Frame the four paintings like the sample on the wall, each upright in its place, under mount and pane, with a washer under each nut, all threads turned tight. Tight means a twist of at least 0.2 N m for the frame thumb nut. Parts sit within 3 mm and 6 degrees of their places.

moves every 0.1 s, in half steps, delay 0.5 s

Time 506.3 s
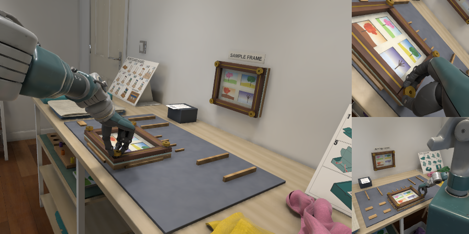C516 R462581428500600500561500579015t514533624i524560625m507565626r490541557l478542551e443508330

R503500496500522500500t506527489i497489496m499483492
R503500496499526498500t506528489m499482492
R503498496497524499500t507528488
R503498496498518501500e508510507
Rt509528488
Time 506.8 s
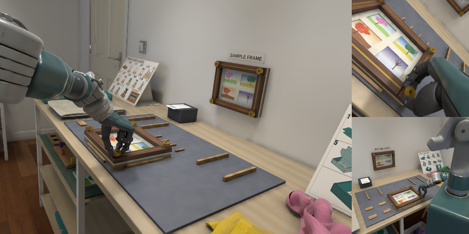C516 R462581429500600500567500574015t513533624i524559625m507566626r490543556l478542551e444509331

hold
R502500495499502498500
hold
hold
R502500495498518501500
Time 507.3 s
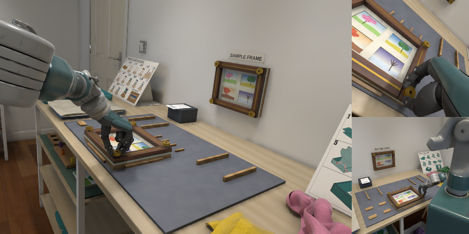C516 R462581429499600500579500561014t512533624i523558624m508566626r490543556l478542551e447511333

R503498496500530500500t510528488m497481491
R505498496499526498500
hold
hold
hold
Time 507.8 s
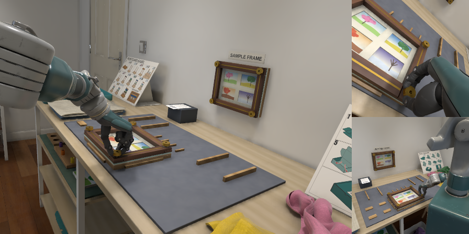C516 R462581429500600500579500561014t512533624i523559624m508566626r490543556l478542551e447511333

R497498499500500500500
hold
hold
hold
R497498499500500500500
hold
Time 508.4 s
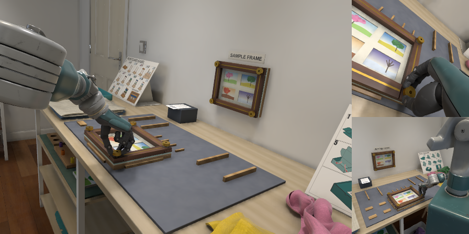C516 R462581429500600500586500550014t514533624i523559624m506566626r490543556l478542551e450512336

R497498499
hold
R497498499500500500500
hold
hold
hold
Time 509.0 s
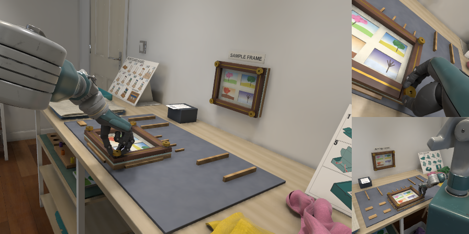C516 R462581429499600501586500552014t514533624i523559624m505566626r490543556l478542551e450512336

Rt497517493m500480490
Rt494510495i499490496m500485493
R493500494t494508495i499491497m500485494
Rt495507495
Rt494499498i499498499m500490495r500499502l501499501
Rt492482503i501510502m501501498r500497503l501498505
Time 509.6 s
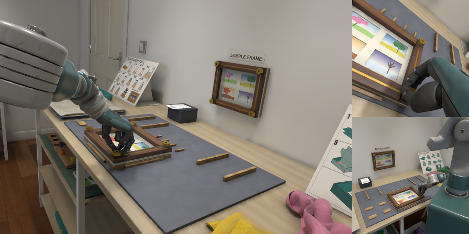C516 R462581430500600501585500552000t525550618i522556623m505563625r490543556l478542551e450512336

Rt491469506i501520504m501509500r500498508l500499505
Rt491469506i502519503m501510500r500499505l500498506
Rt491472505i501510501m500509501
Rt497489502m500503501r500500502l501499503
Rt500499501i500499499r500500502
Rt501503501m500499500r500500502
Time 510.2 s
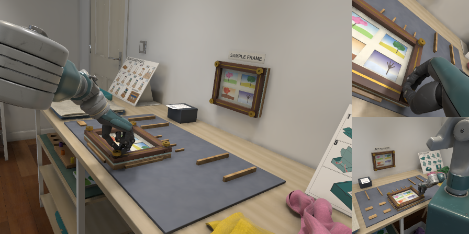C516 R462581430500600501585500552001t523546616i522560625m506564624r490541559l479540554e450512336

Rt501504500r500500502
Rt500502501
Rt500502501i500499500
R498496501
R499482498497506499500t500501500
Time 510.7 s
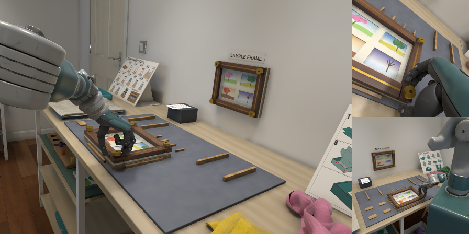C516 R462581429499600501586500552041t514517623i524574626m506573626r490540565l479539559e449512336

R505468496497504499500t500501500i500499499
R516468506500482500500
R531478519500458500500
R538488529500444500500
R540494534502440499500
R540498534502438499500
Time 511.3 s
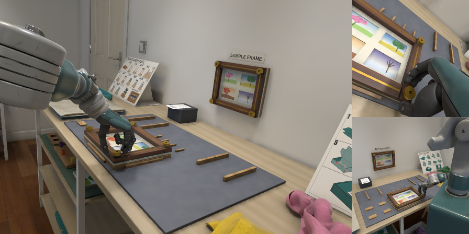C516 R462580429500600500586500551037t515521624i524573626m506573625r490540566l479539560e450512336

R541500531501438497500e517500521
R541498531501440497500e522506527
R540498532502440499500
R540498532500438500500
R540498532499438498500
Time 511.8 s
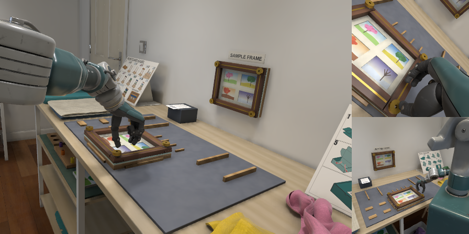C516 R470575434499600500564501577036t515521624i524572625m506573625r490540566l479539560e448510334

R538496533501438497500
R535496532502438499500
R537498531502438499500
R537498531502438499500
R539498530502438499500
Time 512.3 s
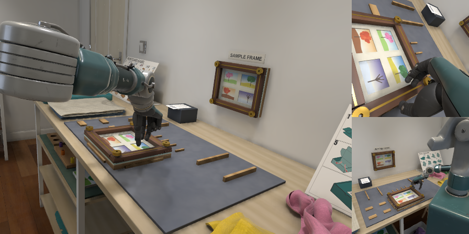C516 R481575441499600499516501599036t515521624i524572625m506573625r490540566l479539560e454511342

R537498531499440498500
R532498525499450498500
R523498520499462498500e517500574
R512498507499478498500
hold
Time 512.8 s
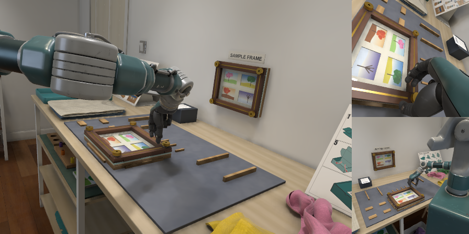C516 R492575450500600500463500593036t515521624i524572625m506573625r490540566l479539560e464513359

R498500496500498500500
hold
hold
hold
R496512495t500502500m500499500
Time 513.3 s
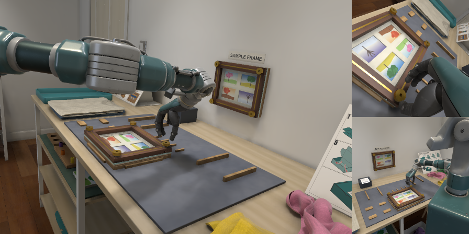C516 R500575456500600500430500571036t515521624i524572625m506573625r490540566l479539560e470513379

R493526490499500498500t500509499i500497500m500495499r500500498l500500499
R493532490t500503499i500499500m500498499r499500500l500501500
R496526495t501509498i499495499m500495498r500500498l500500498
R496514500t500496501i500500501m500502501r500500501l500500501
Ri500501501m500502501
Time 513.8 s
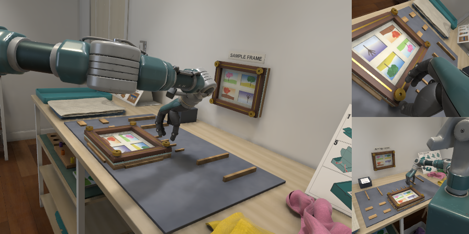C516 R500575456499600500429500571036t515521624i524572625m506572625r490540566l479539560e470514379

R497498499t499494501
hold
Rt500504500i500496500m500497500
Rt500506500i500494500m500492500
Ri500493500m500493500
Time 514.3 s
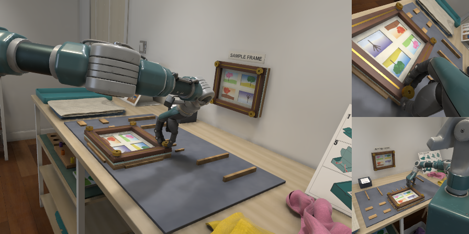C516 R499582454500600499429500571028t515527624i523569625m506569625r490540565l479539559e470515379

Rt500505500i500493500m500495500
Rt500504500m500501500
Rt500504499i500497499m500497499
Rt501513496i499493497m500492497r500500498l500500498
Rt502518493i498491496m499488495r500500497l501500497
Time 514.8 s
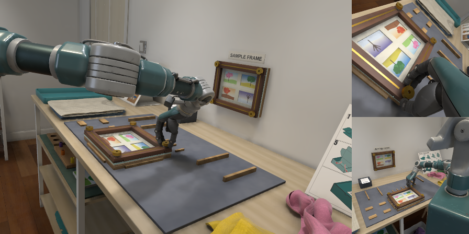C516 R499581454500600499429500571024t515527624i523566626m506566626r490540566l479539560e470515379

Rt502517494r500500497
Rt502518494i498491497m500489496r500500497l501501497
Rt502517495r500500497
Rr500500497l500500498
Rr500500497l500500498
hold
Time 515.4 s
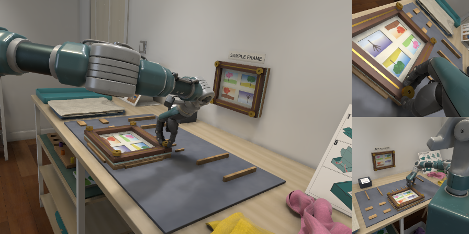C516 R499582454500600499429500571017t515531624i524561625m506564625r490540564l479539558e470515379

Rr500501497l500501498
R497496499
hold
Rr500501499l500501498
hold
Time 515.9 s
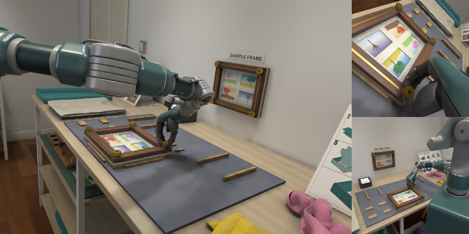C516 R499582454500600499429500571017t515530624i523561625m507564625r490540560l479540554e470515379

hold
R497496499502516499500r499501499
R497496499502534499500
R496496497500542500500
R497496499500542500500t502520493i499490497m499488495r500501500
R497496499500542500500t502523492i498488496m499486494
R497496499500542500500t503525491i498487496m499485494
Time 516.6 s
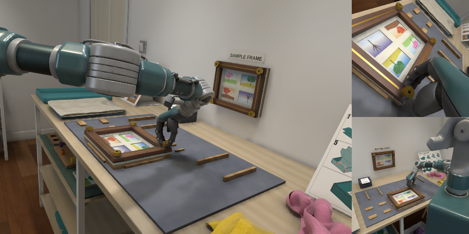C516 R499582454500600499430500571017t515530624i523561625m507564625r490542557l478542551e470515379

R497496499500540500500
R497496499500540500500
R497496499500540500500
R497496499500542500500t502523492i497488496m500487494
R497496499500542500500
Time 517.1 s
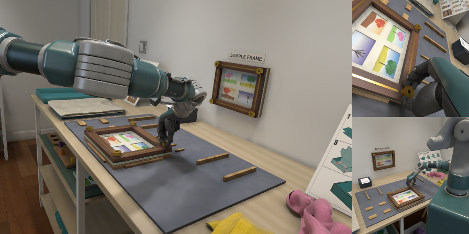C516 R499581454500600500459500591016t515531624i524561625m506564625r490543556l478542551e468514369

R496496500500538500500t502521493i498489496m500488495
R497496499500524500500t502519493i498490496
Rm500489495
Rt502518494i498491497
Rt502520493i498490497
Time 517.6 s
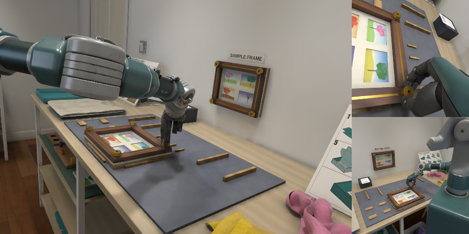C516 R499581455500600500495500600016t515531624i524561626m506563626r490543556l478542551e465513362

Rt502522492i498489496m499487494
hold
R497496499502504499500
R497496499500518500500i497489496
R497496499500532500500t502523492i497488496
R497496499500538500500t502516495i498491497m501490496r500500499
R497496499500540500500
